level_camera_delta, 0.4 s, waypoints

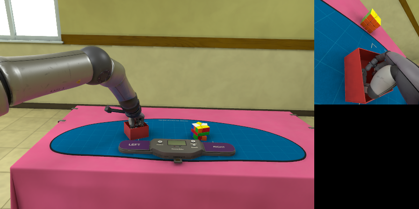R -83 427 889, 0 100 -1, 30 1 95, 7, tips 15 26 90, 15 53 91, 5 37 54, -9 35 48. Camera 444, 1 32 95, 100 -2 0

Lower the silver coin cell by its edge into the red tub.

R500513500500500500493t500503499i500497499m500500500r500500500
